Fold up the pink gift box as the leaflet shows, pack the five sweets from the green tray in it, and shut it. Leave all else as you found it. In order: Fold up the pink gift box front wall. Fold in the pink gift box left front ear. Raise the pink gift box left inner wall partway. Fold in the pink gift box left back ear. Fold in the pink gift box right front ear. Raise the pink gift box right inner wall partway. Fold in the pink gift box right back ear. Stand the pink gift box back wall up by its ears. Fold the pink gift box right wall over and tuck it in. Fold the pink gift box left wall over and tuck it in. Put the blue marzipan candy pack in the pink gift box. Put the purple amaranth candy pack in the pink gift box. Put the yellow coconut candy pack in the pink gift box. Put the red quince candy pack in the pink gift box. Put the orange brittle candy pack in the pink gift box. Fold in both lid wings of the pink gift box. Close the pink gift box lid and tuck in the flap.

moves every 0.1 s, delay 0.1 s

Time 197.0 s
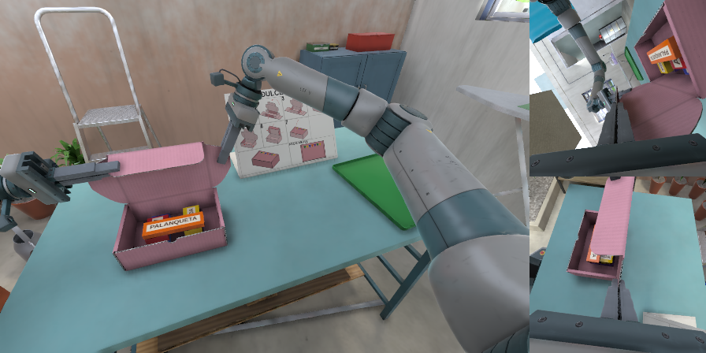C537 R471589384459590485469502595002e572555361 L419577358595500530486588545002e369615263 E479537

L499508504528500509500
L501501500505500502500
L503495496482500494500
L505488494461500487500
L503482492450500484500e480482490
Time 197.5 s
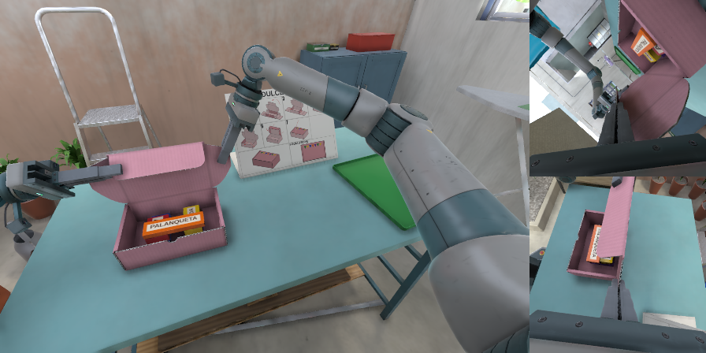C537 R471589384459590485469502595002e572555361 L419577358595500531485588546002e369615263 E479537

L501480493446500482500e479477491
L501480496449500483500
L500483499456500485500
L500487500466500489500
L500492500479500493500
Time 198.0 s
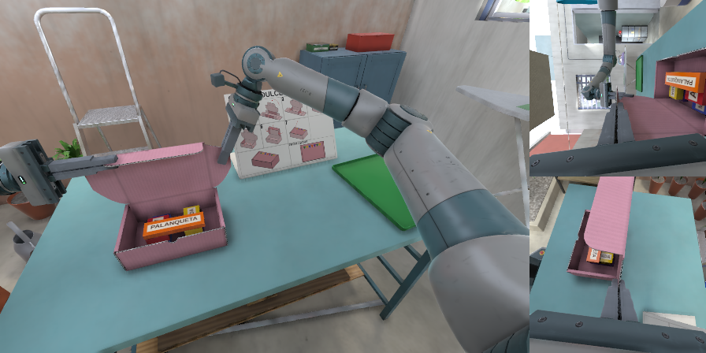C537 R471590384459590485469502595002e573556361 L420570357595501531507597476002e362607260 E479537

hold
L500499499
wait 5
L499500499
hold
hold
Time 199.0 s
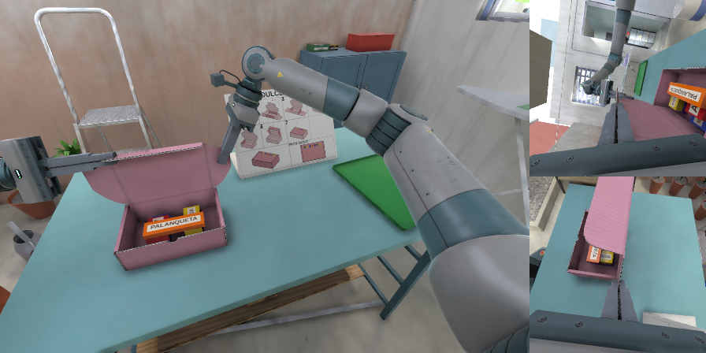C537 R471590384459590485469502595002e572556361 L419569357595501531510594468002e361605260 E479537

hold
L500500499501500500534
hold
hold
L501501499
L497501497
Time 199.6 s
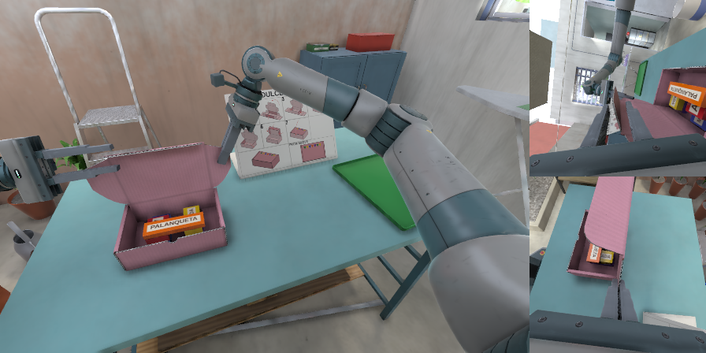C537 R471590384459590485469502595002e573556361 L419569357595500531510594469036e361605260 E479537

L477501491
L455501485501500501508
L447504484508502509500
L455507487516503518500
L469510493523505525500
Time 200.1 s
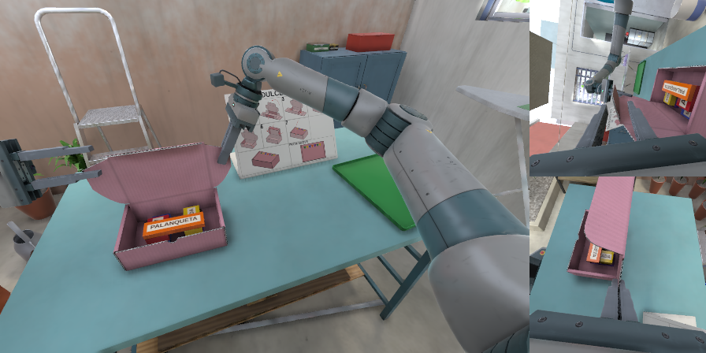C537 R471590384459590485469502595002e573556361 L406570353595504530505596473044e358601258 E479537

L478511497526505528500
L482511500527506530500e493475508
L484512502526506530500e493476505
L484511502526507530500
L485512502526509529500
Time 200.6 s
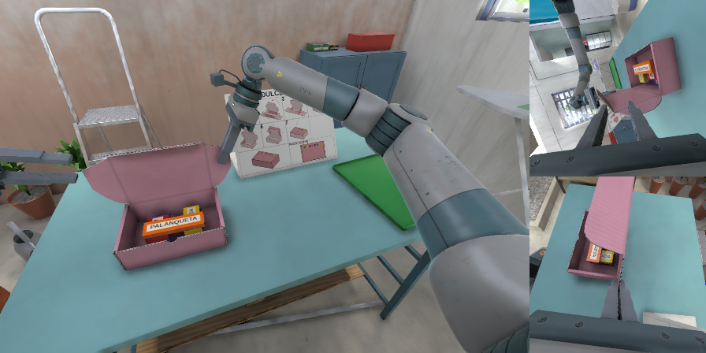C537 R471589384459590485469502595002e573555361 L396574353590532529464592512044e355591260 E479537

L486511502525513529500
L487512501523516529500
L489511502521519528500
L490511501519522528500e501473515
L491511501517524527500e499466515
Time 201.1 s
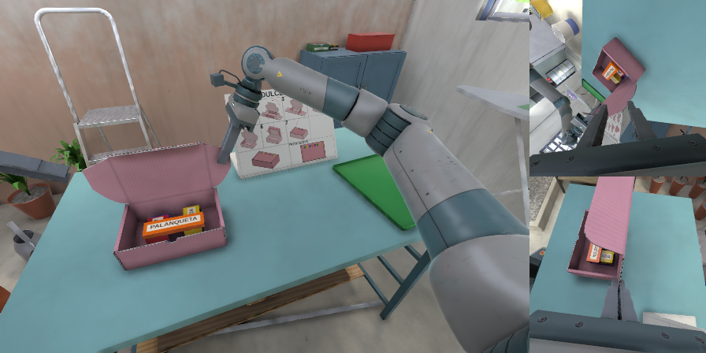C537 R471590384459590485469502595002e573555361 L390579354578557527438560551044e355583265 E479537

L491510501515526527500e498460512
L492510501514527526500e498458510
L492510502513527526500e499458509
L494510503512527525500e502465509
L497509504511525523500e504475508
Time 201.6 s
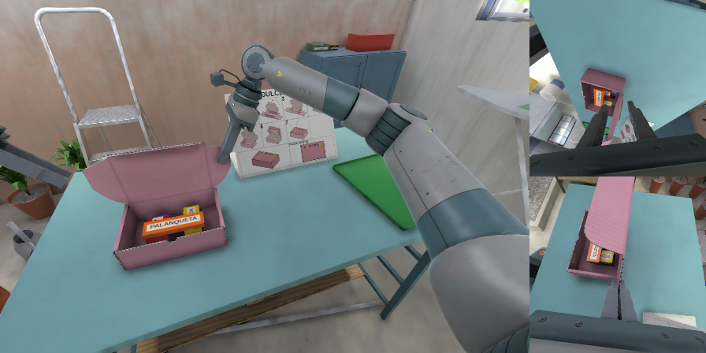C537 R471589384459590485469502595002e572555361 L386584355559580514450522584044e354566269 E479537

L507509506509520519500
L519509509507514514500
L535510512504508508500
L543510513502503503480
L535508510
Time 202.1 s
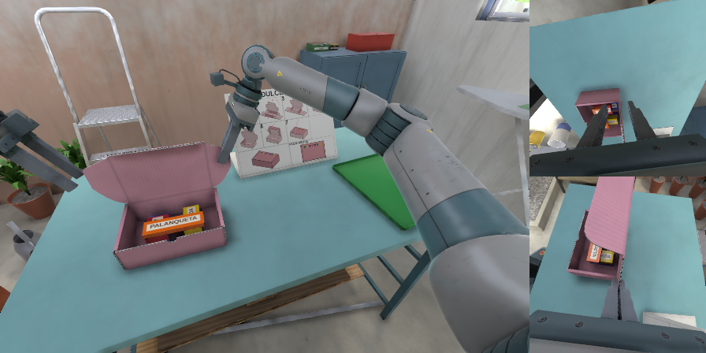C537 R471589384459590485469502595002e572555361 L393587359542590511469503595044e358563275 E479537

hold
hold
L501500499500500500476
hold
hold
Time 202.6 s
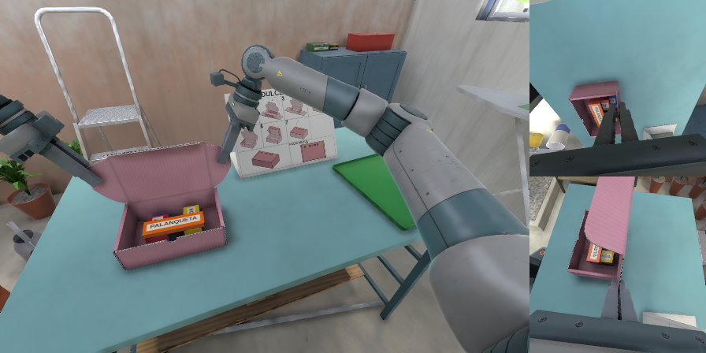C537 R471589384459590485469502595002e572555361 L399589361542590511469502595003e359564277 E479537

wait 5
L502499499
hold
hold
hold
hold
R501500497500506500500 L502500498500495500500
R502499496500513499500 L504499496500488500500
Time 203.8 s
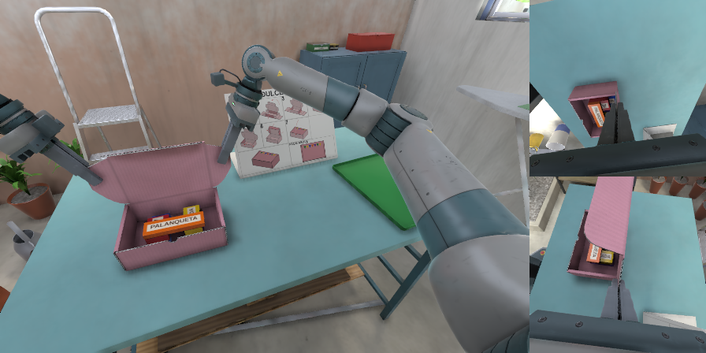C537 R471589384459590485470502595002e573555361 L400589361542590512468502595003e359564277 E479537

R502498492500523499500 L505498493500478500500
R501497489500531499500 L507496490500469501500
R500496486500537499500 L508495489500464501500
R498496486500539499500 L510495489499461501500
R496497489500540499500 L510497493499460500500e492493488
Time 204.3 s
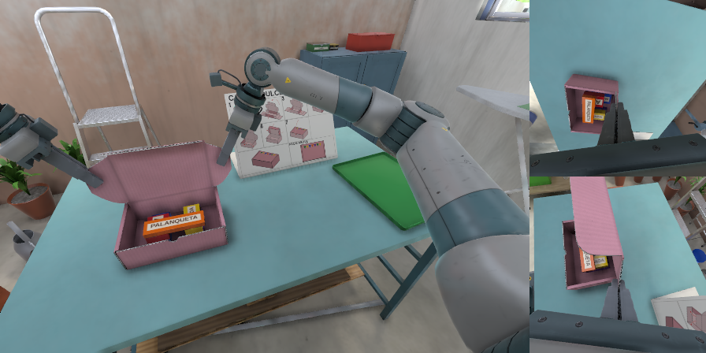C537 R472588380457590505515502599002e580553359 L402588357532590529431501572003e353566268 E479537

R492499493500540499500 L509498498499459500500e497492496
R489499498500540499500 L508499503499459501500
R487499502500540499500 L508499507499458501500
R485500505500539499500 L508500510499458501500
R483500507500539499500 L508500513499459501500
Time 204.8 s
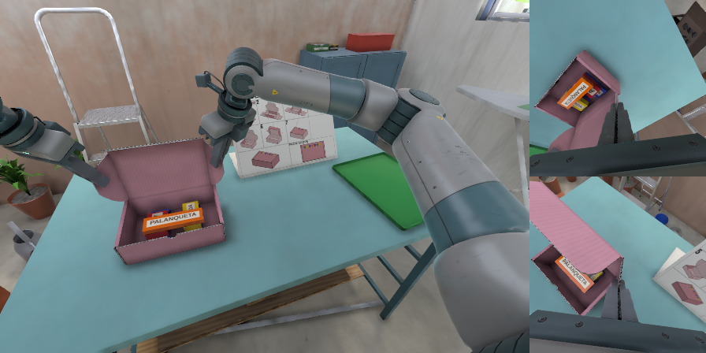C537 R467588379468591528568501573002e571546361 L405587359508591541402501518003e354563270 E479537

R482500510500537499500 L507500515500461501500
R482500512501535499500 L506499518500463501500
R483500513503529500500 L504499518502468501500e520485527
R486501513505523501500e469494499 L503500516505474502500e514483518
R490503510511514504500e484497499 L501503511511484503500e503491504
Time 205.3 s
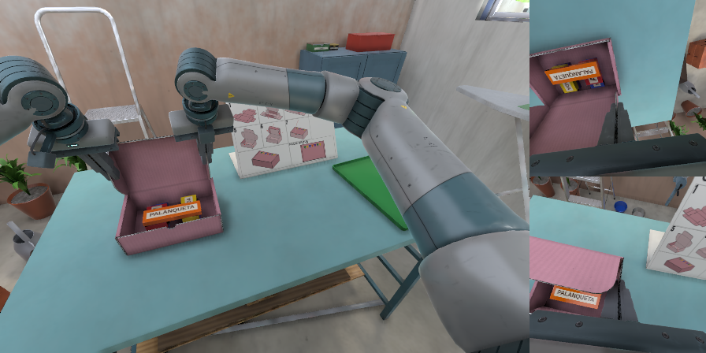C537 R460588384486590541594500533002e553542361 L407588366485590540406500466003e363558282 E479537

R494506506516506506500 L500505505516492505500
R498510502522501508500 L500510500522497508500
R500513499525499509500 L501512496525499509500
R502517496528499510500 L502516494528499510500
R502519494529499511500 L503518492528499511500
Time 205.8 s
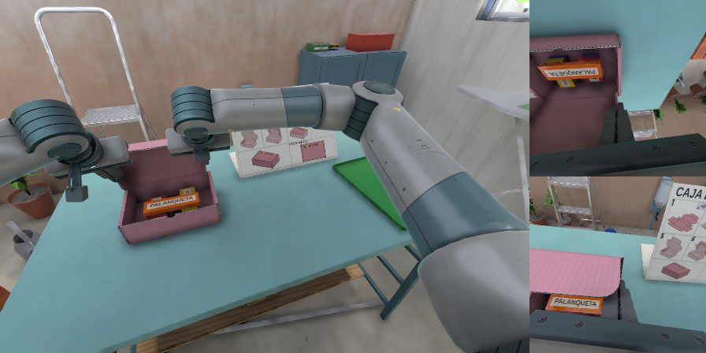C537 R459592386479571567596502529002e555546362 L407592367473571565409502459003e358564276 E479537

R503521492527500510500 L504520491527499511500
R504521490524500509500 L504520490524500509500
R503516492516500506500 L504514492516500506500e498524490
R502509494
hold
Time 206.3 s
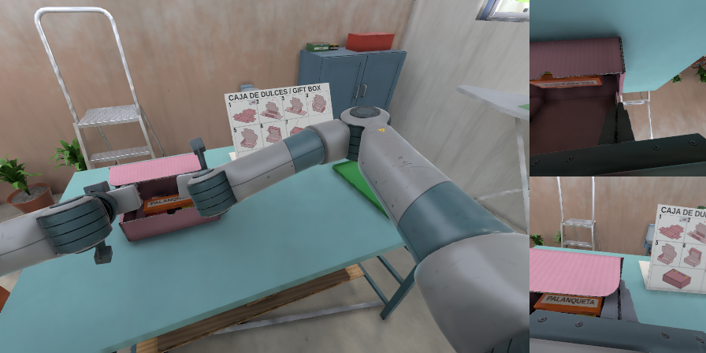C537 R460599383471544585595504530002e555558362 L409599364466544583409504460003e357577270 E479537

hold
hold
L500500499500500500522
hold
hold
